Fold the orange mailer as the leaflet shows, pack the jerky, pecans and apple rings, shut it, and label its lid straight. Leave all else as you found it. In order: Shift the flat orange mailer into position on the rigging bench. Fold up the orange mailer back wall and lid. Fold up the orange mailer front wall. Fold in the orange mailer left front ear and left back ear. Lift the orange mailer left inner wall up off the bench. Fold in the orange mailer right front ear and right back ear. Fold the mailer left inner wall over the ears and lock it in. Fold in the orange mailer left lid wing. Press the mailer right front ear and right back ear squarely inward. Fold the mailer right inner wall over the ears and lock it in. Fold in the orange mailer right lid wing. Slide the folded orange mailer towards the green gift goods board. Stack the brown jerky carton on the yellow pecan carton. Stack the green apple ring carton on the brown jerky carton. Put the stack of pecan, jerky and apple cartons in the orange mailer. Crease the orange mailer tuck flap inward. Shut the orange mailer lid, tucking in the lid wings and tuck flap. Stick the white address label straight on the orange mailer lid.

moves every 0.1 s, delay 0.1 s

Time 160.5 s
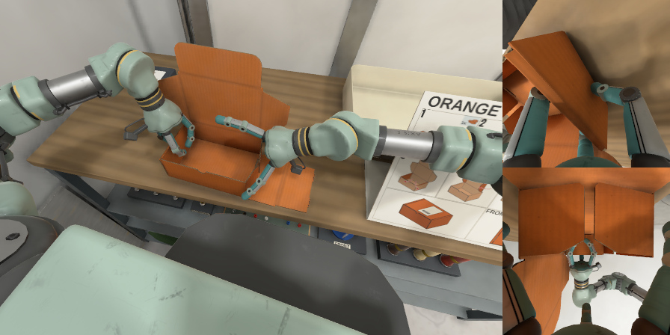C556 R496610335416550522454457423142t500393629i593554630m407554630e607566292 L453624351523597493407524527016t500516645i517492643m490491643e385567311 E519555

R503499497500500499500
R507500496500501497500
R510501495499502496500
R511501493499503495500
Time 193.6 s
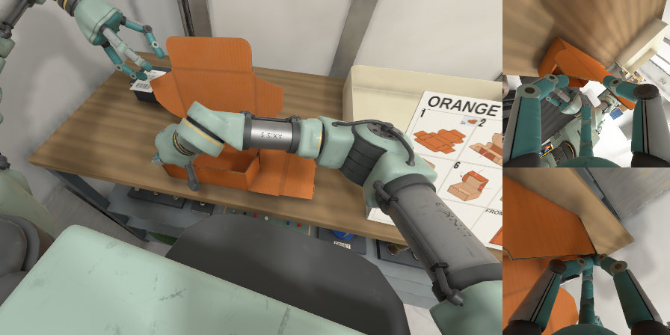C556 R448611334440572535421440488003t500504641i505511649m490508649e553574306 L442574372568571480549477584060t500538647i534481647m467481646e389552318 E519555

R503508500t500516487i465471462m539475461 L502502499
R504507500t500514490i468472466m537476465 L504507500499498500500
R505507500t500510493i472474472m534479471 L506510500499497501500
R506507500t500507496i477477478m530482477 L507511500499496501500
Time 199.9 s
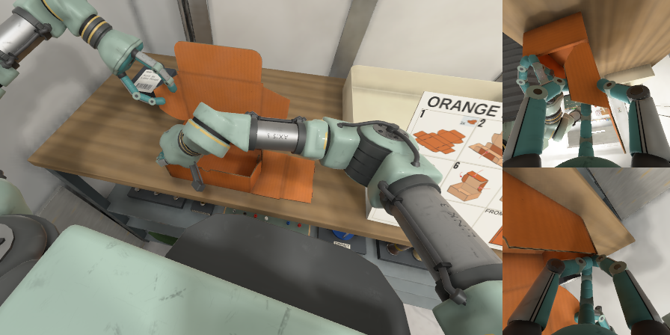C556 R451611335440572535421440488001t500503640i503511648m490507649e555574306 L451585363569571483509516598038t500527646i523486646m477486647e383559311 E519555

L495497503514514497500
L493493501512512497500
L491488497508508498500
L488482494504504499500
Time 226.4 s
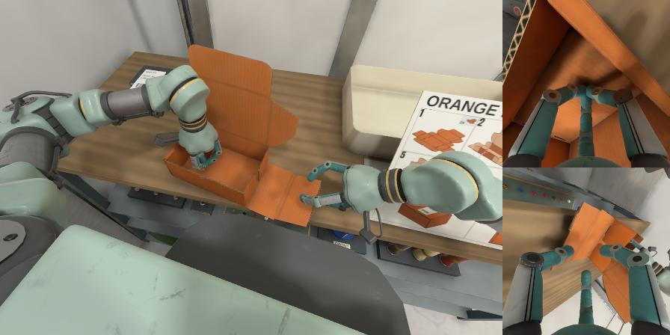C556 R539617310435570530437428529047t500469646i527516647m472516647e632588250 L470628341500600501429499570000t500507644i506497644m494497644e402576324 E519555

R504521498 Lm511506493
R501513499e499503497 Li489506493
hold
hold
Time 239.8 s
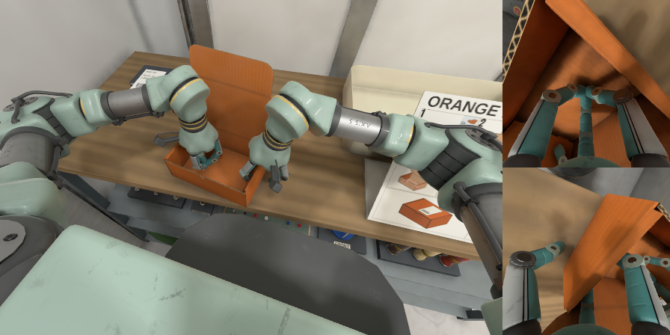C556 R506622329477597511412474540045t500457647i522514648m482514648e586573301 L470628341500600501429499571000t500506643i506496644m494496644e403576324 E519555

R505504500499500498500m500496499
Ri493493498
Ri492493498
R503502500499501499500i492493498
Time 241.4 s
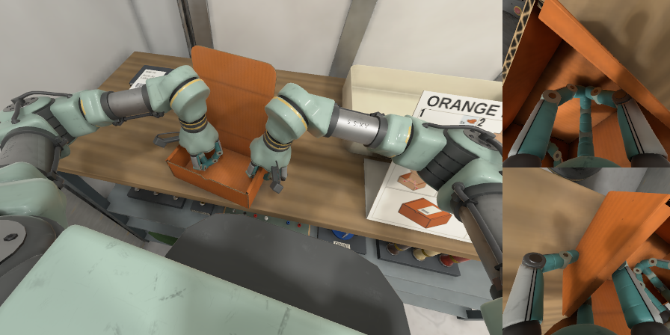C556 R507624329479597510412477541004t500480641i504499643m494500642e586573301 L470628341500600501429500571000t500505643i505496643m494495644e402576324 E519555

Rt500518492 Lt500493497i489508493m511508493
Ri468485470m530487475 Lt500494497i490507494m510507494
Rt500519491
Rt500514494i471487477m526489481 L500505498t500496498i492506495m508506495
Rt500509496i476490483m520492486 L502500497
Rt500506498i480492487m517494490 L504495496t500504503i503499503m497499503
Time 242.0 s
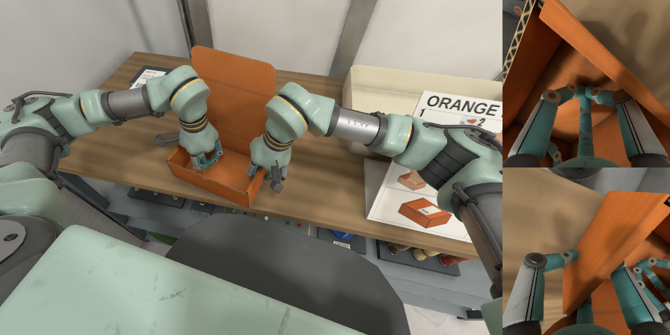C556 R507624330479597510412477541005t500479643i504499645m494499643e586573301 L470628341500600500429500571000t500506644i506496644m494496644e403576324 E519555

Rt500504498i482493488m515495491 L505489495t500501503i501500503m499500503
Rt500503499i484494490m513496493 L506479496t500499502i499501502m501501502
Rt500502499i485495491m512497493 L504464497t500496501i497502501m503502501
R501500498t500503500i485495492m512497494 L503453497t500499499i498501499m502501499
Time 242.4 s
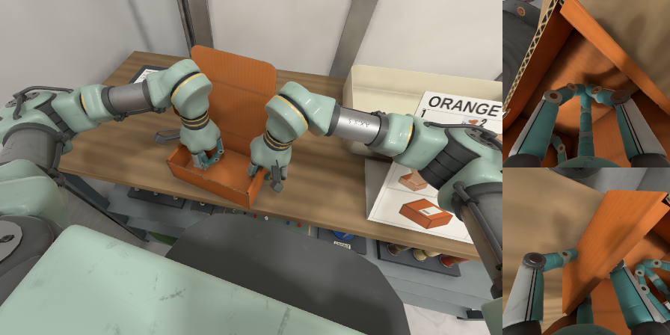C556 R507623329479597510412477541006t500477643i504499645m494500644e586572301 L472623339500600500429500571001t500508647i507495647m493495647e404575325 E519555

Ri486495493m511497495 L502450497500499499500t500494497i493505496m507505496
Rt500503500m511498495 L504459495499499497500t500490495i488508493m512508493
Rm512497494 L504477495t500489495i487508492m513508492
Rt500503499m512497494 Lt500492496i491506494m509506494
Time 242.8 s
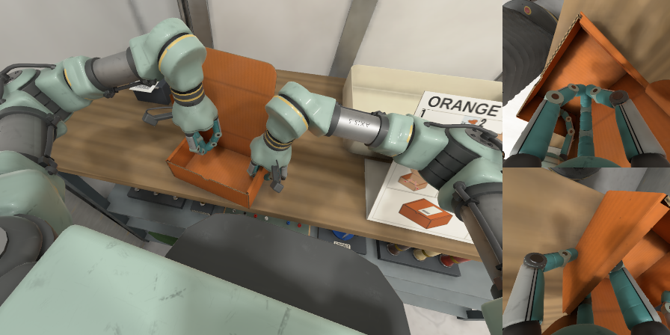C556 R507623329479597510412476541006t500477644i504500646m493500645e586572301 L473607338502600500429502570000t500506647i506496647m494496647e405566328 E519555

Lt500495498i495503497m505503497
Lt500496498
R501499499 Li495503497m505503497
hold
Li495503497m505503497
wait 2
R500501499 L500499500i495503497
R500502499 L500499501t500496498m505503497
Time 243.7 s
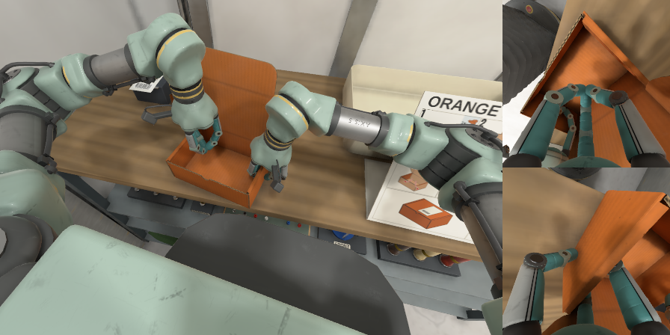C556 R507623329479597510412476541006t500477644i504500647m493500645e586572301 L473606338503600499429503570000t500507647i507496647m493496647e405565328 E519555

L506495494499500495500
L513491486498499488500
L518490478497499483500
Rm511497495 L520492475496498481500
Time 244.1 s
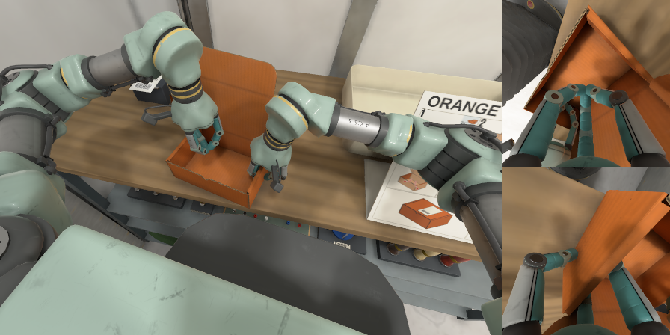C556 R507623329479597510412476541006t500478644i504500646m493500645e586572301 L476605335512599498429510569000t500507647i507496647m493496647e403569326 E519555

L522493474495498480500
L523494474495498479500
L523494474495498479500
L522495473495498479500
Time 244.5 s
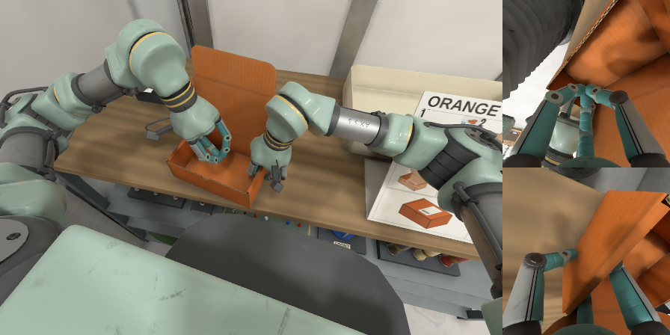C556 R507623330479597510412476541006t500477644i504500647m493500646e586572301 L484602327534594493432529567000t500507647i507496647m493496647e401577323 E519555

L522495473495498479500
L522496474495499480500
L522498477496499483500
L522502480497499488500i495502497
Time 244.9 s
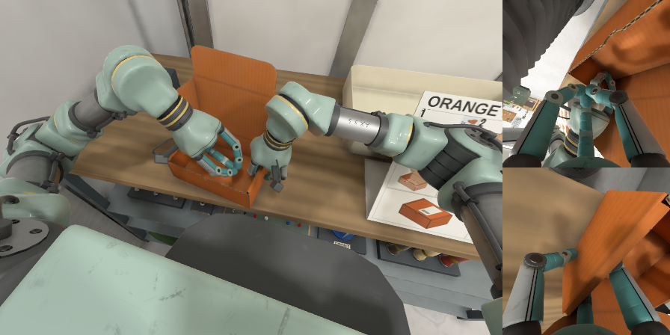C556 R507623330479597510412476541006t500477644i504500647m493500646e586572301 L493601317558581489441551563000t500507647i507496647m493496647e400589315 E519555

L521507484498499493500
Rm512497494 L519511488499500497500
L513509493m505503497
Lt500497498
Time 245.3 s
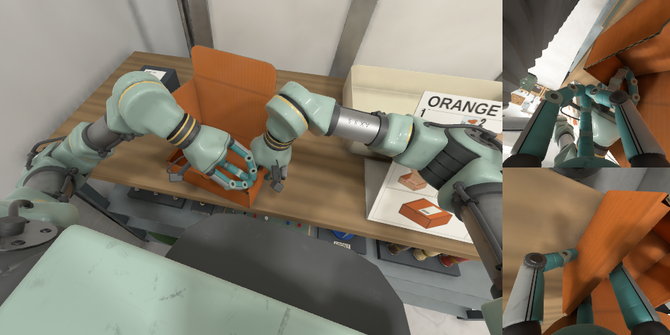C556 R507623330479597510412476541006t500477644i504500647m493500646e586572301 L502603311567573487447559561000t500506647i507495647m493495647e404598313 E519555

Ri486495492
hold
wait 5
L502503499
L503507499
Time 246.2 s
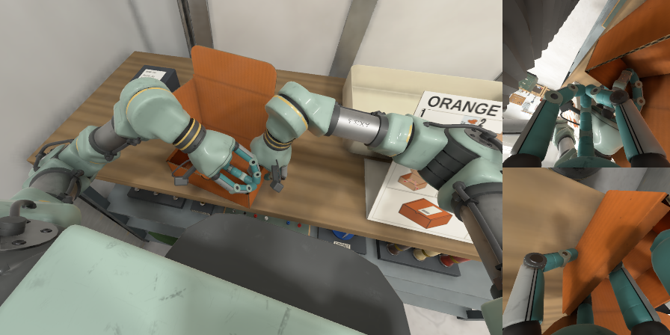C556 R507623330479597510412477541006t500477644i504500647m493500646e586572301 L502604311567573487447559561000t500507647i506495647m494496647e405598313 E519555

L503509499
L502508499
L501507499
L500507499
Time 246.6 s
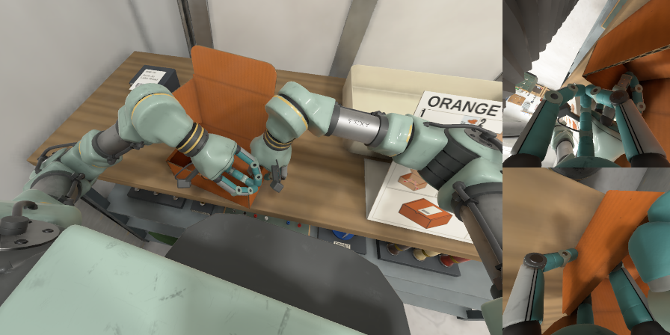C556 R507623330479597510412477541006t500477644i504500647m493500646e586572301 L503607311567573487447559561000t500507647i506495647m494496647e404600311 E519555

L499508499t500488493i483510488m517510488
L499509499t500480485i471518474m529518474
L499510498t500476481i466521466m534521466
Rt500503500 L498510498t500479482i467521466m533521466
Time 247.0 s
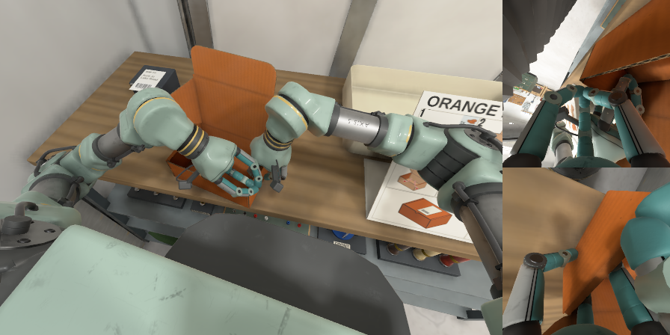C556 R507624330479597510412476541006t500478644i504500647m493500646e586572301 L503609312567573488447559561000t500501643i505493646m495493646e403601310 E519555

L497511498t500485488i473519474m527518474
L497512497t500492494i480515483m520515483
R499501499 L497511497t500486488i471521471m528521471
Rt500503499i486494492 Lt500486487i470523468m530523468
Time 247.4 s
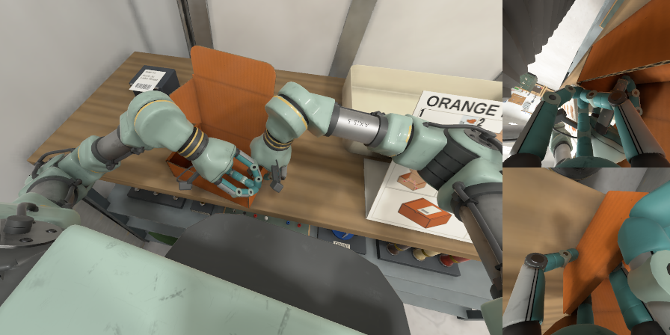C556 R507624330479597510412476541006t500478644i504500647m493501646e586573302 L502610312568573488448559562000t500497640i505491646m495491646e402601309 E519555

Lm530523468
Lt500488488i471523469m529523469
Rm513496494 Li472523469m528523469
Lt500488488i473523469m527522469
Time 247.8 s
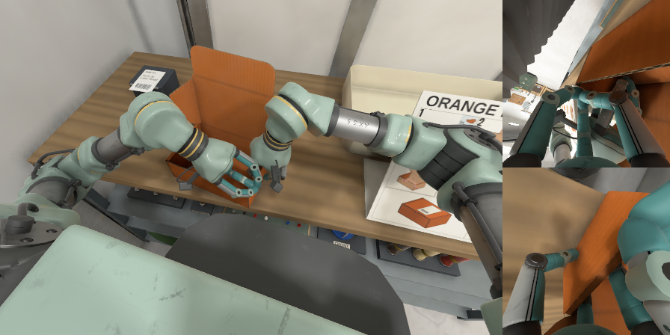C556 R507624330479597510412476541005t500479644i504500647m493501646e585573302 L502611313568573488448559562000t500497638i505490645m495491645e402602309 E519555

Ri485494491 Lt500489489m527522470
Rm513496493 Lt500489489i474522471m526522471
hold
Lt500489490i475522472
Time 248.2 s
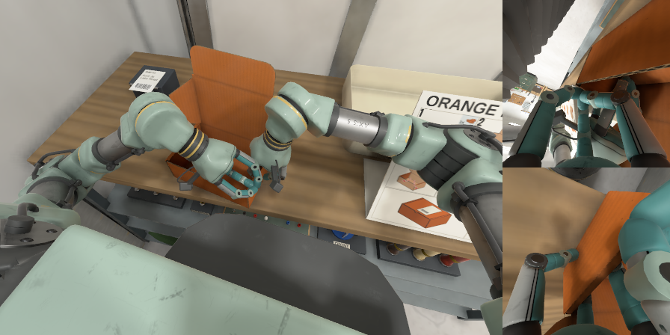C556 R507624330478597510412476541005t500479644i504500647m493501646e585573301 L502611312568573488448559562000t500498636i505491643m495491643e402602309 E519555

hold
Lm525522473
hold
Li475522473
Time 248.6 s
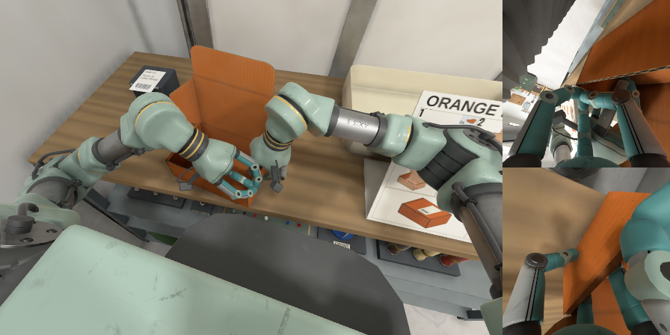C556 R507624330478597510412476541005t500479644i504500647m493501646e585573302 L502611312568573488448559562000t500498636i505492642m495492643e402602309 E519555

hold
hold
Lm525522473
Lt500489490i475523473
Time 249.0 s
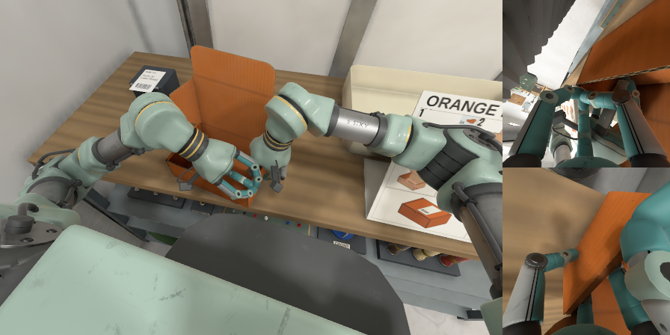C556 R507624330478597510412476541005t500479644i504500647m493501646e585573302 L502611312568573488448559562000t500498636i505492642m495492643e402602309 E519555

hold
Lm525523473
hold
hold
hold
L497508498499500501500
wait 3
Li475523473
hold
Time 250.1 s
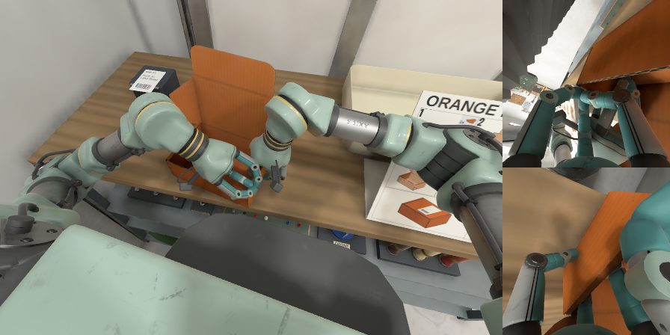C556 R507624330478597510412476541005t500479644i504500648m493501647e585573302 L503611312568573488448559562000t500499636i505492642m495492642e402602309 E519555

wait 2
Rt500503500i486494492m512496494
Rt500503501i494499495m505500496
Rt500504502i505505498m497505499
Rt500504502i510508499m492507500
R500498500t500504501m493506501 Lm525523473
R501495499t500504500i507504501
R503492498501499501500t500504500
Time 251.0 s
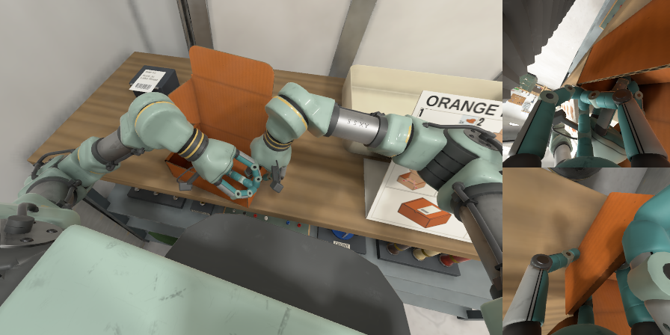C556 R507624330479597510412477541015t500481647i511507646m488507646e585573302 L502611312568573488448559562000t500499636i505492642m495492642e402602309 E519555

R505490497
R505487497 Li475523473
R504482498
R503477498t500499500m500498499
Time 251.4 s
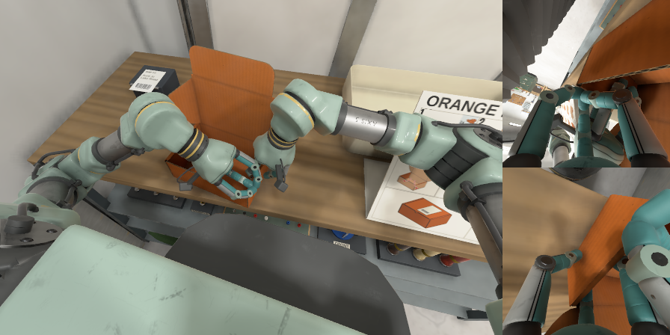C556 R509621329478597511412475540018t500485647i515510647m485510647e588571301 L503611312568573488448559562000t500499636i505492642m495492642e402602309 E519555

R503473498i499497499
R502471498i499496498m501496498 L497508498
R501471498t500499500i499496498 L497508498
R501475497i499495498m501496499
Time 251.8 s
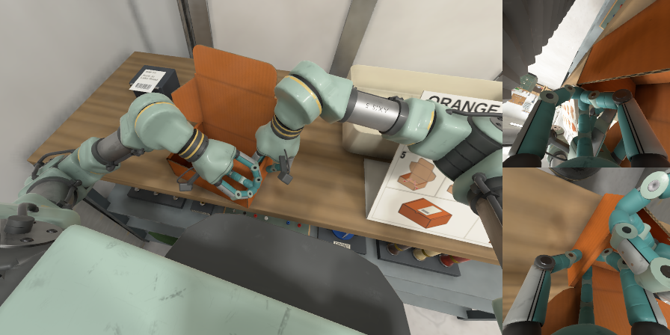C556 R510612329478597510412475540020t500484647i515511648m485510647e589566302 L503611312568572488448559562000t500499636i505492642m495492642e402602308 E519555

R501484497
Rm500500501
R499497498i504498501
Ri505499501m500501500
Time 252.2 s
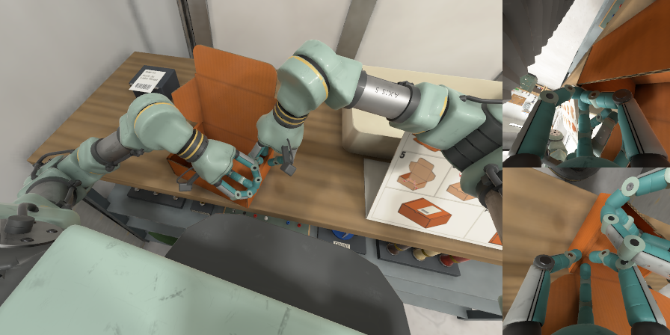C556 R510606329478597510412475541015t500483647i511507645m485507646e589561302 L502611312568573489448558562000t500499636i505492642m495492642e402602308 E519555

Ri505499501m500501500
Ri506500501
hold
Ri506500502
Ri506501502
Ri506501502
Lt500488491
Ri506500501
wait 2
Ri505500500
hold
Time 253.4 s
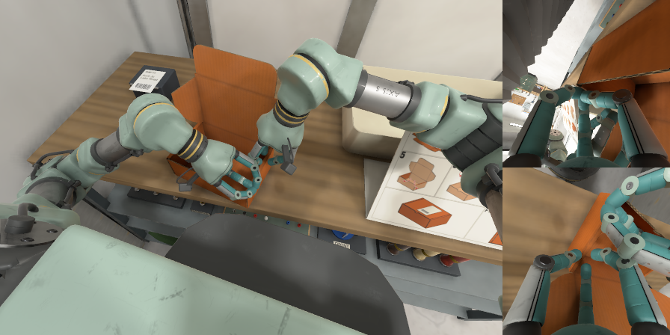C556 R510606329477597510412475541017t500483647i515508646m485508647e589561302 L502611312568572489448558563000t500499636i505492642m495492642e402602308 E519555

hold
hold
Ri505501501
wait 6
Ri505500502
hold
hold
Lm525524473
Ri504499500
hold
hold
Ri504499500
hold
hold
R499501497500500499500t500502500i502499501m502499500 Lt500487491
R499502497500501499500t500506500i497498500m505498500
R499502497500502499500i496497500 Lt500487490
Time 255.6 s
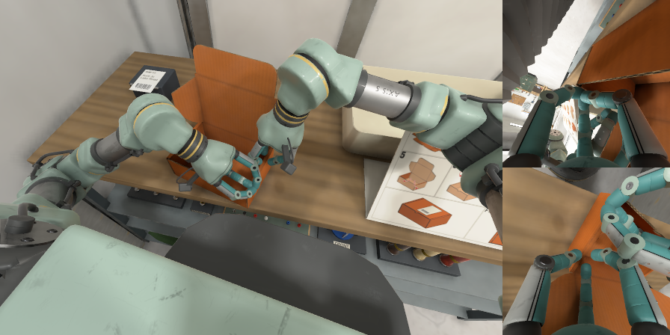C556 R510606329478597510412476542014t500485647i514508647m487507647e589561302 L502611312568572489448558562000t500498636i505492642m495492642e402602308 E519555

R499503498t500506500i495497500m505497500 Lm525523473
R499504499500501499500t500506500i496497500m505497500
R500505499t500506500i496497500m505497500
R500506500t500505500i496497500m505497500 Li475522473m525522473
